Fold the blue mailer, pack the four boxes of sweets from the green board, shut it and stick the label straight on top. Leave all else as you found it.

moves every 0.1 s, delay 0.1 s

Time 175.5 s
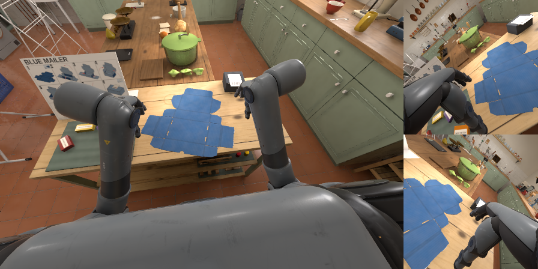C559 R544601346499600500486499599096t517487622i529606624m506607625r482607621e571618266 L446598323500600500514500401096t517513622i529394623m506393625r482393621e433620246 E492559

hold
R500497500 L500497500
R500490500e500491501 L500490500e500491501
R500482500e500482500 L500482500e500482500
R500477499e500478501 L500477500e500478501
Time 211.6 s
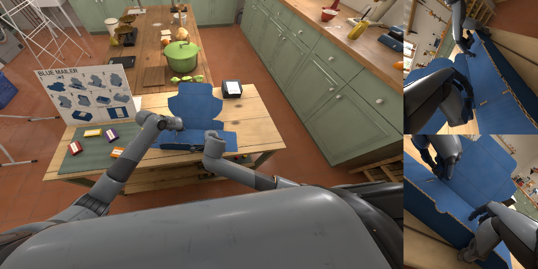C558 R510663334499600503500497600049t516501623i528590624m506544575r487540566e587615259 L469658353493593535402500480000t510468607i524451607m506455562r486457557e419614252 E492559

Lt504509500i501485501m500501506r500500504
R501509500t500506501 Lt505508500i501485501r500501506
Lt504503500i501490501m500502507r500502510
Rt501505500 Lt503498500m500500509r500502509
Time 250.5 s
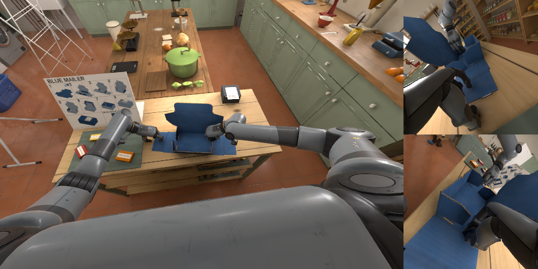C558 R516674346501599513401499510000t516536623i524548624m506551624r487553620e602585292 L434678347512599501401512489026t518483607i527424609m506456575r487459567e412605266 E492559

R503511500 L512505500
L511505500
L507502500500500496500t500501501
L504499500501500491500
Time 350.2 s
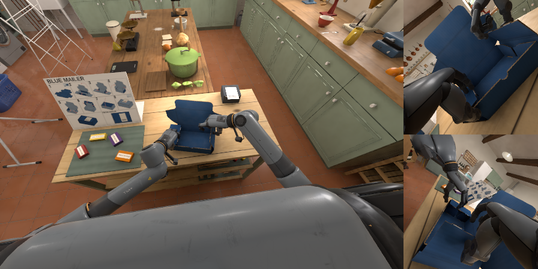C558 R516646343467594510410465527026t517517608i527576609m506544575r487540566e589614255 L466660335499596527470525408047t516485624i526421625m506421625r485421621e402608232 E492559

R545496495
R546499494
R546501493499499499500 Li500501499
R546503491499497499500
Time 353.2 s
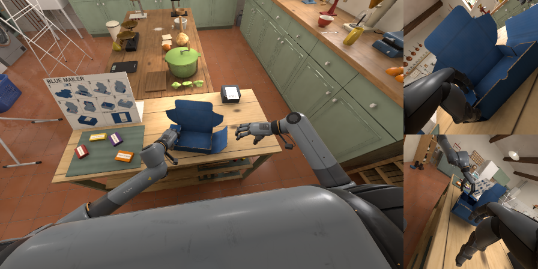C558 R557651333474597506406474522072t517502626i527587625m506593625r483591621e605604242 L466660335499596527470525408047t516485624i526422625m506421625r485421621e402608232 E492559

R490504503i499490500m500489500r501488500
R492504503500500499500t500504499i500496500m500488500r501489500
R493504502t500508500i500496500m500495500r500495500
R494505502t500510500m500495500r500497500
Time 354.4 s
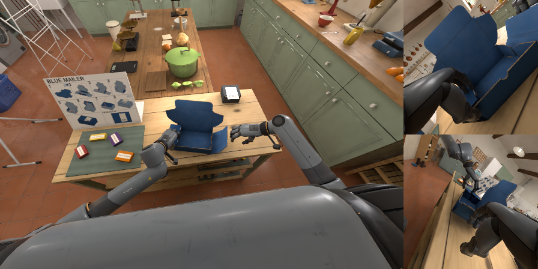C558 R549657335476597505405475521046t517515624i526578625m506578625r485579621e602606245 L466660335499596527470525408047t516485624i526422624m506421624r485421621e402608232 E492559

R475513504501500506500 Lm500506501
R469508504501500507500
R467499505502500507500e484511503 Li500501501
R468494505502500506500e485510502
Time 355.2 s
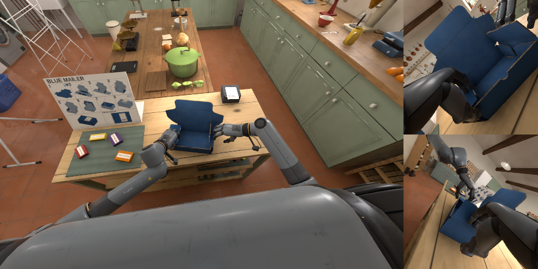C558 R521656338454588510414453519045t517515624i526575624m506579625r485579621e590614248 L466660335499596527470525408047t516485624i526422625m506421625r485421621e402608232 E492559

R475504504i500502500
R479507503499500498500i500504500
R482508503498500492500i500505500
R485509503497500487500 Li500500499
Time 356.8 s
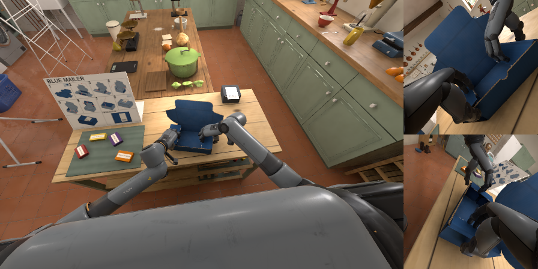C558 R511665340497600501402497522046t517516624i526578624m506579625r485578621e584615262 L466660335499596527470525408047t516485624i526422624m506421625r485421621e402608232 E492559

R505511503499493496500r500495500
R505511502t500504500i500501500r500498500
R504509501t500504500r500501500 Li500500501
R504508501
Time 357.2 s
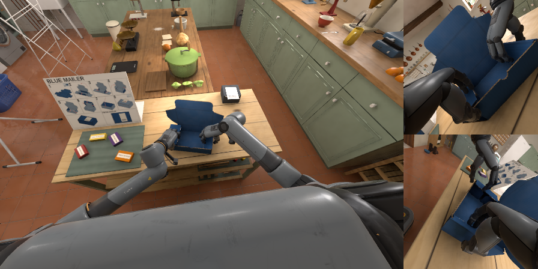C558 R513669340500600500401500516039t517522624i526577624m506579624r485576621e584615265 L466660335499596527470525408047t516485624i526421625m506421624r485421621e402608232 E492559

R504507500t500504500
R504506500t500504500 Li500501500m500506501
R503505501
R503504501500499501500t500503500
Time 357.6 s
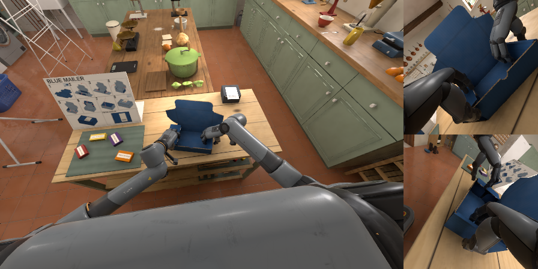C558 R515671340500600500401500516036t517526624i526577624m506579624r485577621e585614264 L466660335499596527470525408047t516485624i526421625m506421625r485421621e402608232 E492559

R503503501500500502500t499503500
R502502501500500502500
R501502501500500502500t500503500
R502502501500500502500
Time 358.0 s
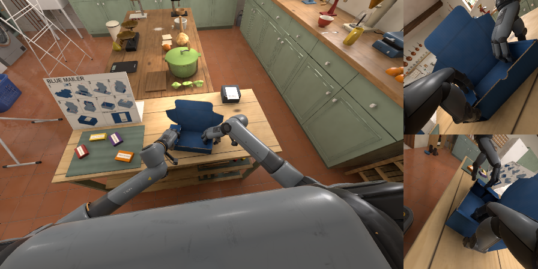C558 R515671340497600501401496515033t517529624i526577624m506579624r485577621e585614263 L466660335499596527470525408047t516485624i526421625m506421625r485421621e402608232 E492559

R502502500500500502500t500503500
R502502500500500502500t500503500
R501501501500500502500t500503500i500500501r500499500
R501501501500500502500t500503500
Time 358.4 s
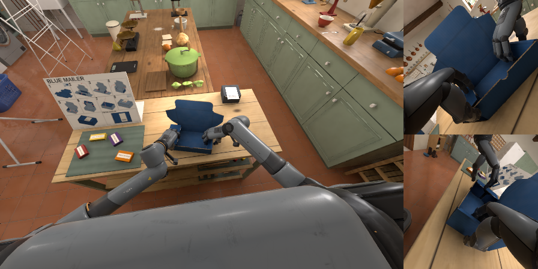C558 R516672340493600501401493515029t517533624i526578625m506579624r485577621e586614262 L466660335499596527470525408047t516485624i526421625m506421625r485421621e402608232 E492559

R501501501500501502500t500503500r500499500
R501501501500501502500t500503500i500500499r500499500
R500501501500500502500t500503500r500499500 Li500501499
R500501501500500502500t500503500
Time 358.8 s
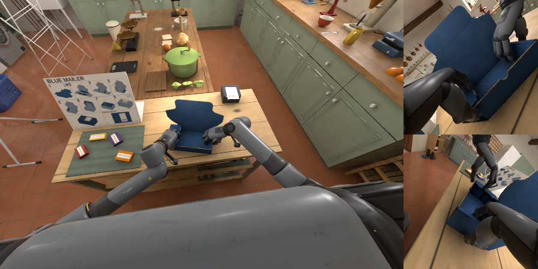C558 R516672340490599502402490515026t517537624i526579624m506579624r485578621e586614261 L467660335499596527470525408047t516485624i526422624m506422625r485421621e402608232 E492559

R500501501500500502500t500503500
Rt500503500
Rt501508497i500495500m500498500
R500500501t503522490i499486498m500493499r500496499 Li500500501
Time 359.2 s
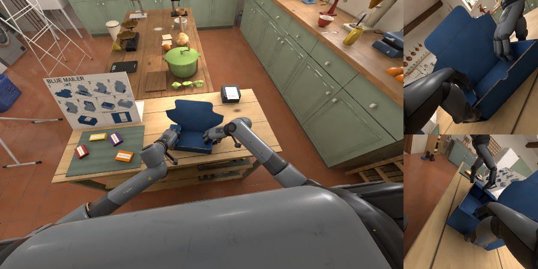C558 R516672340488599502402488515023t517539624i526578624m506579624r485578621e586614261 L466660335499596527470525408047t516485624i526422624m506422625r485421621e402608232 E492559

Rt505534480i498478495m500488497r500493499 Lm500505500
Rt506535479i498477494m500488497
Rm500488497r501493499
Rr500493499
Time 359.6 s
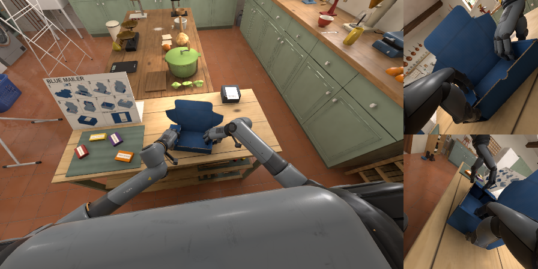C558 R517672340489599502402488515011t517544621i526571623m506573623r485574621e586614261 L466660335499596527470525408047t516485624i526422625m506422624r485421621e402608232 E492559

Rt506532481i499483496m500493499r500494499
R495499501t506528484i499486497m500495500r500496499 Lm500504501
Rm500495499r500496500
Rt506529483i499485495m500494498 L498511497
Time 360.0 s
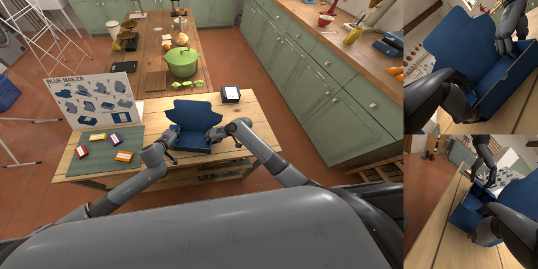C558 R517672340489599501402489515003t516548621i525567623m506569623r485570621e586614261 L466660335498596527470525408046t516485624i526422625m506422624r485421621e401608232 E492559

R496499501i499485495r500496499 Li500500499m500503501
R499499501r500495499
R501499501t507529482 Lm500503502
R502500501t507528483
R504500500i499484495m500493497 Li500500501
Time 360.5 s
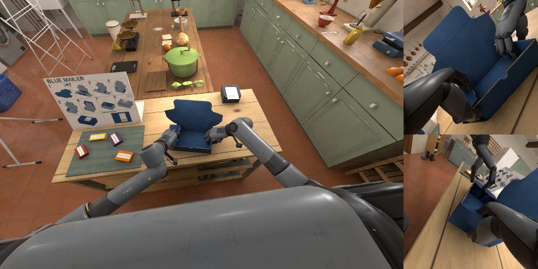C558 R518672340488599502402488515003t516549620i525568623m506570623r485571621e587614261 L466660334499596527470525408047t516485624i526422624m506422625r485421621e402608232 E492559

R505500500t507529483i499483494m500492497 L499511498
R506500501
R506500502t506527484i499481494m500491497r500493498
R507500502
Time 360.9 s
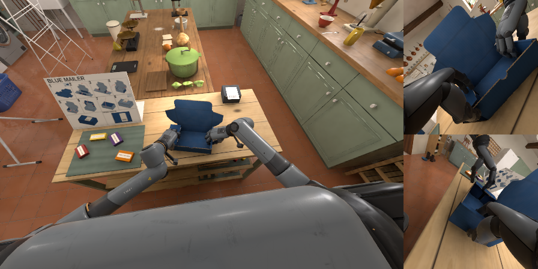C558 R519672339488599502402488515003t517550620i526569624m506571623r485571621e588614260 L467659334499596527470525408047t516485624i526421625m506421625r485421621e402608232 E492559

R507500501500501500500
R507500501
Rt506525485m500489496 Li500501499
R506501502
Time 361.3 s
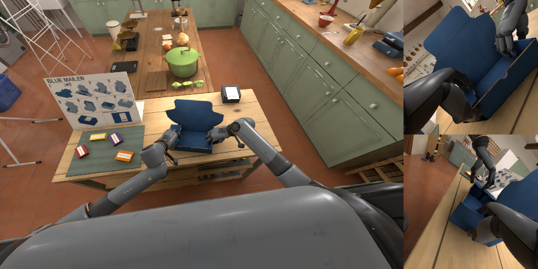C558 R519671339487599502402487515003t517550620i526569624m506571623r485572621e589614260 L467659334499596527470525408047t516485624i526421625m506421625r485421621e402608232 E492559

hold
Li500501500
Lm500504500
hold
R504502502t506524486 Lm500505500
R502502502
R499502502 Li500501501
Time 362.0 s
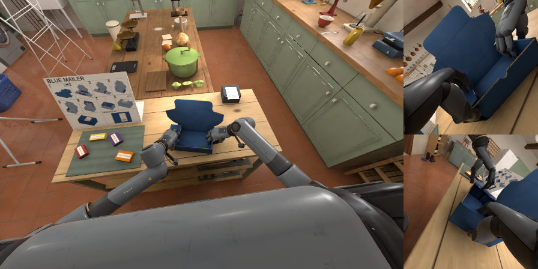C558 R519671339488599502402487515003t517550621i526569624m506570623r485571621e589614260 L467660334499596527470525408047t516485624i526422624m506421624r485421621e402608232 E492559

R497501502500501498500 Lm500505501
R496501502500500498500
hold
R497500502 L495511498
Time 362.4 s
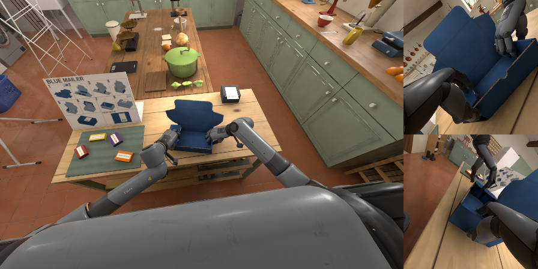C558 R518672340490599502402489515003t517549621i525568624m506569623r485570621e587614261 L467660334499596527470525408047t516485624i526422625m506421624r485421621e401608232 E492559

hold
hold
R498501501500500499500t505521489i499486496m500492497 Li500501499
R499501501499500498500t504517492i499489497m500493497r500495498
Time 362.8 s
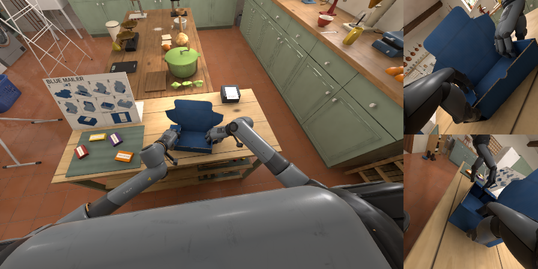C558 R518672340490599501402490514003t517548621i525568624m506569623r485570621e587614261 L466659334499596527470525408047t516485624i526422625m506421625r485421621e401608232 E492559

R499502501499500495500t504513494i500491498m500494498
R499502501500500493500t503512495i500492498m500495498r500496499 Lm500506500
R499502501499500493500t503511495i500493498r500497499 L495511499
R499502501499501494500t502511496i500494499r500498499e495502503 L495511499
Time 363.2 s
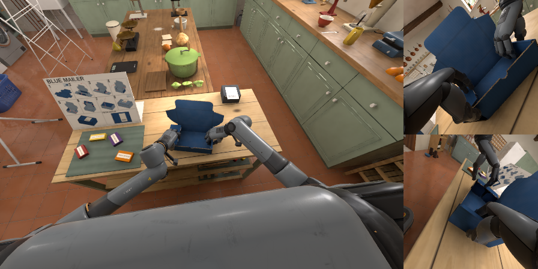C558 R518672340498600500401498514005t517547622i525568624m506569623r485570620e587614263 L467660334499596527469525408047t516485624i526422624m506421625r485421621e401608232 E492559

R500503501499501494500 L496511499
R500503501499500495500t502511496i500494499
R500504501499500496500i500494499
R500504501500500497500i500494499r500498500
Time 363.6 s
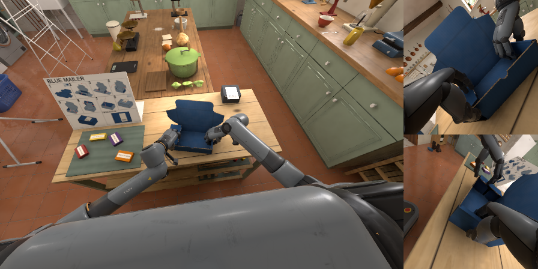C558 R518672340505600499401505514005t517547622i525568624m506569623r485570620e586614265 L467660334499596527469525408047t516485624i526422624m506421625r485421621e402608232 E492559

R500504501500500498500i500494499 Li500501501
Ri500494499
Ri500494499 Lm500507500
Ri500494499
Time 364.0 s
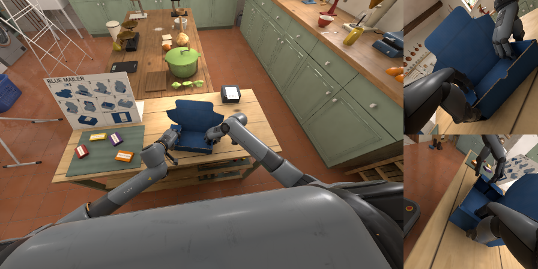C558 R518672340506600499401506514003t517548622i525567624m506568622r485569620e585614265 L467660335499596527470525408047t516485624i526421625m506421625r485421621e402608232 E492559

Rt503514494i500492498m500494498
Rt505526486i499485495m500491496r500496499
R500505501t506531482i499482494m500489496r500495498
Ri499482494
R500505501 Li500502499
R500507501499500498500
R500508501499500496500r500496499
R500509501499501496500 Lm500508500
R500510501499501496500
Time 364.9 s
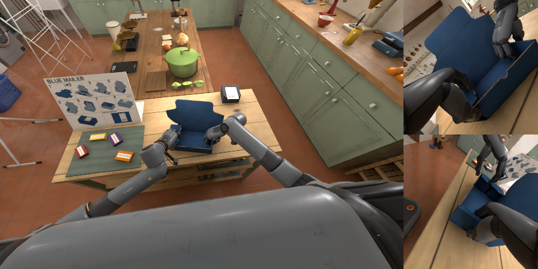C558 R518672340509600499401509514003t517548622i525567623m506568622r485569619e585614266 L467660335499596527470525408047t516485624i526422624m506421625r485421621e402608233 E492559

R500511501499500496500t506534478i499481494m500492499r500497500
R500512501499500496500 Li500502500
hold
hold
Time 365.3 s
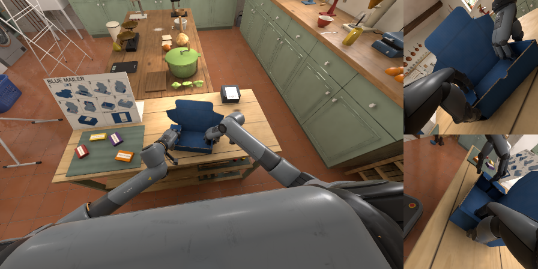C558 R518672341512599499402512514003t516548622i525567623m506568623r485569620e584614268 L467660335499596527470525408048t516485624i526421624m506420625r485421621e402608233 E492559

R501509501498500500500 L496511500m500509499
R501506501499500502500
R500505501 Lm500509499
hold
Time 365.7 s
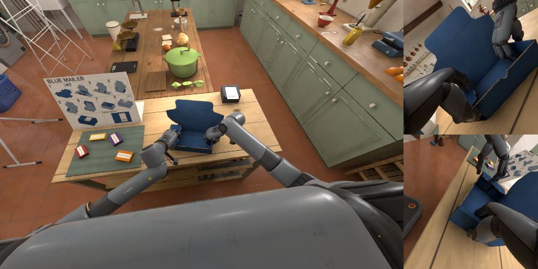C558 R518672340510600499402510514003t516548622i525567624m506569623r485569620e585614266 L467659335499596527470525408047t516485624i526422624m506421624r485421621e401608232 E492559

Lm500509500
Li500501501
R500505501t505526485i499485495m500494498 L496511499
R500505501499500500500t502509496i500495499m500498500r500499500 Lm500509499
R500505501499500501500t500499500i500501500m500501500r500501500 Li500501500
Rt500499500r500502500
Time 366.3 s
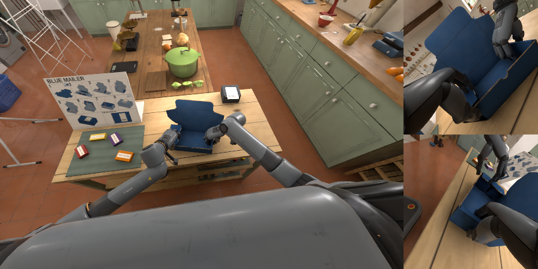C558 R518672340509600499401509514006t516546622i525568624m506569623r485570620e585614266 L467659335499596527470525408047t516485624i526422625m506422625r485421621e402608232 E492559

Rt500499500i500502500m500502500r500502500
Rt500499500i500502500m500502500r500503500
R499502501t500497499i500504500m500504500
R499502501500500500500m500502500r500501500 Li500500499
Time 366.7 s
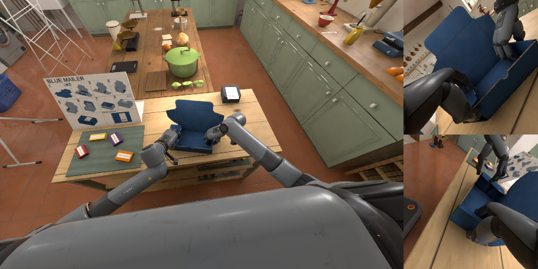C558 R518673340509600499401509514011t516544622i526570623m506573623r485573620e585614266 L467659335499596527470525408046t516485624i526422625m506422624r485421621e402608232 E492559

R498502501t500498500i500504501m500499500r500498500
Ri500504501r500497500
R497501501m500497500r500496500
Ri500505501m500497500r500496500
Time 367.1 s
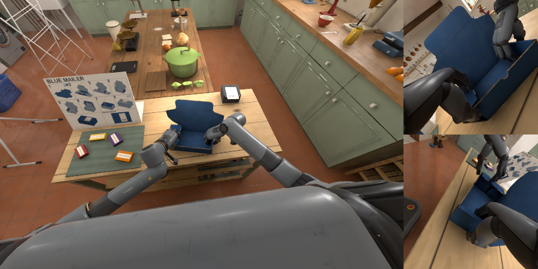C558 R518673340509600499401509514012t516542622i526571624m506571623r485570620e585614266 L467659335499596527470525408046t516485624i526422624m506422624r485421621e402608232 E492559

R496502500m500496500 Lm500507500
R495502500m500496500 Li500499501
R495501501t500501500r500498500
R495501501i500505501
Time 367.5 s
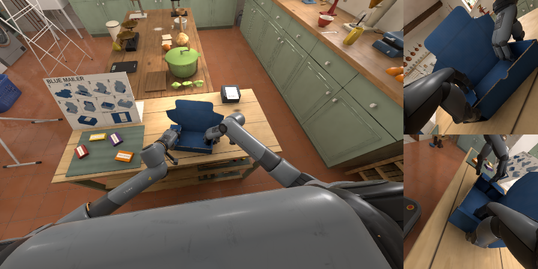C558 R517673340509600499401509514012t516541623i526572624m506567623r486567620e584614266 L467659335499596527470525408047t516485624i526421625m506422624r485421621e401608232 E492559

R494501501r500498500 L495511498
Rt500504499m500499500
Rm500498500
Rt501505498m500498500r500499500 Lm500505500
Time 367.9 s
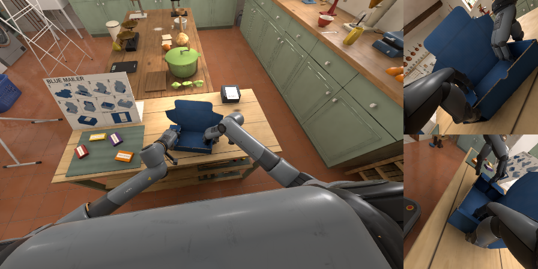C558 R516673340509600499401509514013t515540623i526574624m506565623r486566620e584614267 L466660334499596527470525408046t516485624i526421625m506423624r485421621e402608232 E492559

Rt501506498i500502501 Li500501499
Ri500502500
Rt501493499i501509500m500505500r499506500 L498511498m500504501
R499502501t502484499i501511500m500507501r499508500
R499501500t502481499i501512501r499506500
R500501500t501487501i501509501r500502500
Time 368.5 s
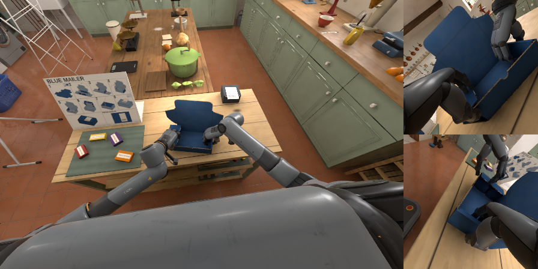C558 R516672340509600499401509514033t517527622i527581624m506571624r485572620e584614267 L467660334499596527470525408046t516485624i526422624m506423624r485421621e402608232 E492559

Rt500495501i501507500 Lm500503501
Li500500501m500503502
Ri500504500
Ri500502500
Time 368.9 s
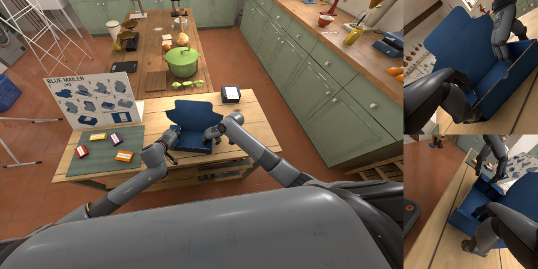C558 R516672340509600499401509514040t517522623i527585625m506572624r485573620e584614267 L467659334499596527470525408047t516485624i526421625m506423624r485421621e402608232 E492559

Ri500501500 Li500501500m500502502
Ri500500501
Ri500499500
Ri500499500
Ri500498500
R500502501 Lm500501501
Ri500497500
Ri500497500 Li500501499
Ri500496500
Lm500501502
Ri500496500 Lm500500502
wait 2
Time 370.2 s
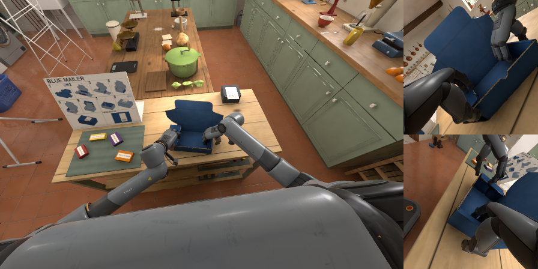C558 R516672340508600499401509514038t517522623i527581625m506572624r485573620e584614267 L467660334499596527470525408047t516485624i526421625m506422624r485421621e402608232 E492559

Li500500501
hold
hold
hold
Lm500499502
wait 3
Li500501499
Ri500498499
Lm500499502
Li500501500
hold
Ri500500501
Rt500500501i500501501 Lm500498502
hold
Ri500502500
Rt500495500i501508500m500505500r500505501
R499497502500500501500t500491500i501514500m500509500r499509501
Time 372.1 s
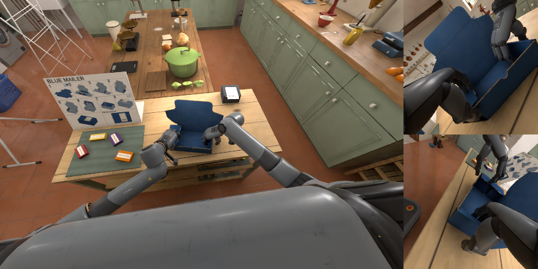C558 R516672340509600499401509514040t517521624i527580625m506573624r485574621e584614267 L466660334499596527470525408047t516485624i526422624m506422624r485421621e402608232 E492559

R499491502i501515500
R500484502500501501500i500505500 Li500501501
R501478502500502501500i500497500
R501475501500503501500i499493500
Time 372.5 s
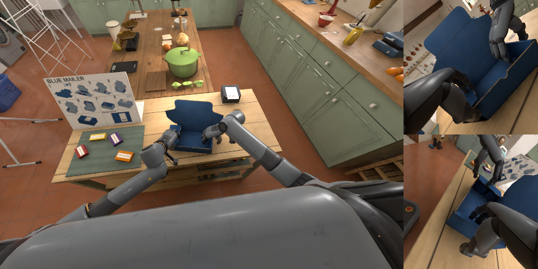C558 R516666340507600499401507516057t517513624i528592625m506581624r484581621e586613266 L467660334499596527470525408047t516485624i526421625m506422624r485421621e402608232 E492559

R501474501500503501500i499494500 Lm500498503
R503475500499503500500i500495500
R507477499499503498500i500495500
R514486496499503495500i500495500 Li500501499
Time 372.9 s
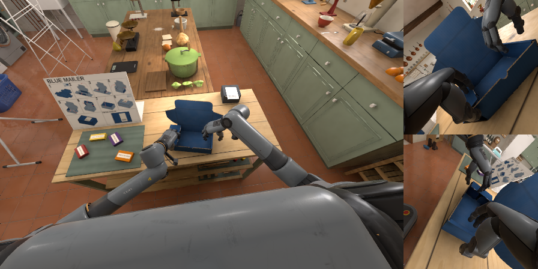C558 R517656340507600499402507520054t517513624i527585625m506581624r484581621e588612265 L467659334499596527470525408047t516485624i526422625m506422625r485421621e402608232 E492559

R519496494498502493500e507498493
R513505495e503500494
R505510499499500498500 Lm500497502
R500512501
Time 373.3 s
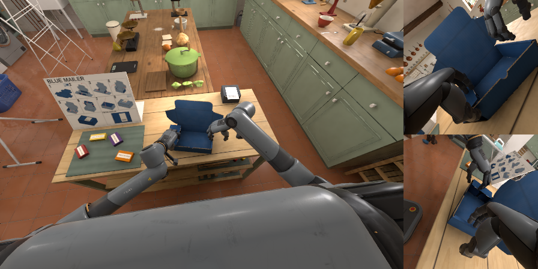C558 R524654337513599497403513522052t517513624i527581625m506581624r484581621e590612263 L466659334499596527470525408047t516485624i526422624m506422625r485421621e402608232 E492559

R499511502
R500512501
R502515501i500503500
R503516501i500505501
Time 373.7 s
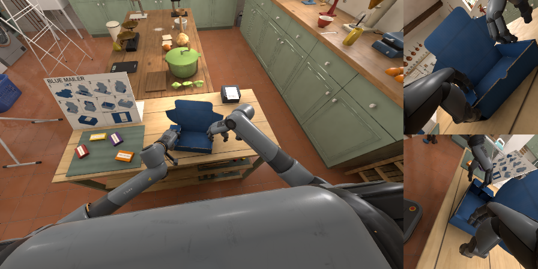C558 R523656338512599498403512522050t517513624i526577624m506580624r484581621e590612264 L467660335499596527470525408048t516485624i526421624m506420625r485421621e402608233 E492559

R503516501m500501501
Ri501507502m500502501 Lm500500501
Ri501509502m500503501
Ri501510502
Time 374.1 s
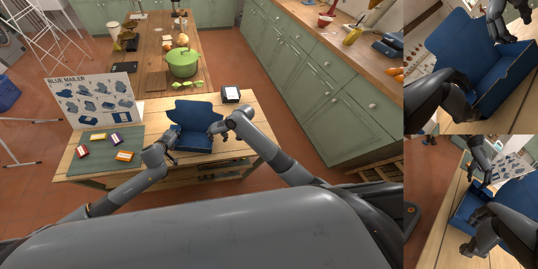C558 R523656338510599498403511522049t517513624i526576624m506579624r484581621e590612264 L466660335499596527470525408048t516485624i526421624m506420625r485421621e402608233 E492559

Ri501511502m500504501
Lm500501501
R503513501i501512501 Li500502500
R503503502i501512501 Li500502501m500502501
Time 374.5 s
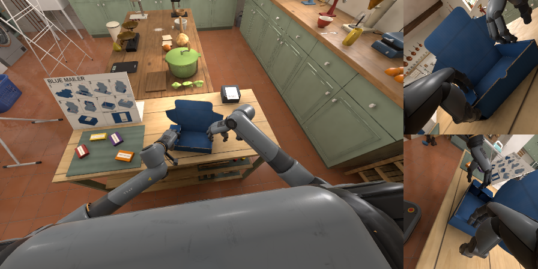C558 R523656338511599497403511522051t517513624i526579625m506582625r484581621e590612264 L466660335499596527470525408048t516485624i526422624m506420624r485421621e402608233 E492559

R501495504i501512501
R497493506i501510500m500499500
R495496506i500501500 Lm500500502
R498503503i499494500
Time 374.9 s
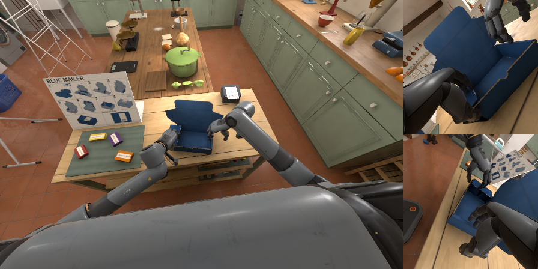C558 R523654338513599497403514522056t517513624i527589625m506582625r484581621e590612265 L467659334499596527470525408046t516485624i526422625m506422624r485421621e402608232 E492559

R500508502i499492500
R500510502i499494499
R499510502 Li500501499m500500502
R501512501m500501500 Li500500499
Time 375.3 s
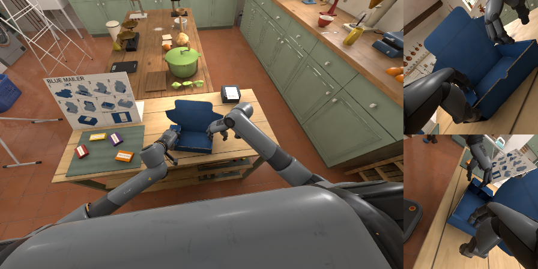C558 R522656339513599497403513522051t517513624i527581625m506579624r484581621e589612265 L467660334499596527470525408047t516485624i526422625m506421625r485421621e402608232 E492559

R502514501
hold
R503513501m500505503 L498511501
Ri500502500m500506503
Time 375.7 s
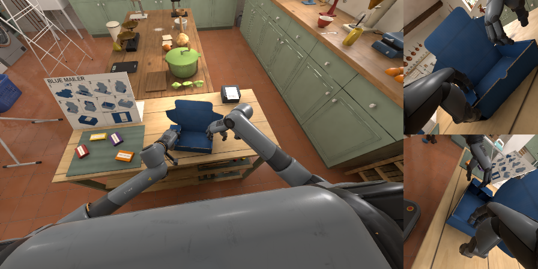C558 R522657340512599499403512522049t517513624i527579624m506577622r484580621e589612265 L467660335499596527470525408048t516485624i526421624m506421625r485421621e402608233 E492559

Rm500507504r500501500
Rm500508504
Lm500502501
R504510500i500501501m500510505
R504500500m500511505r500502500
R503492500m500511505r500501500
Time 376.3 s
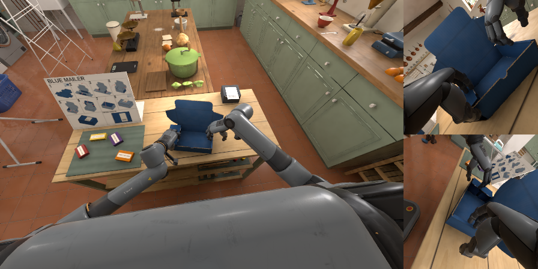C558 R523656339512599498403512522052t517513624i527583625m506580625r484581621e590612265 L467660335499596527470525408047t516485624i526422624m506421625r485421621e402608232 E492559

R500493500498495499500i500499500m500509503 Li500501501
R498497501499491499500m500503500r500499500
R499503501m500495498
R500507501m500493497
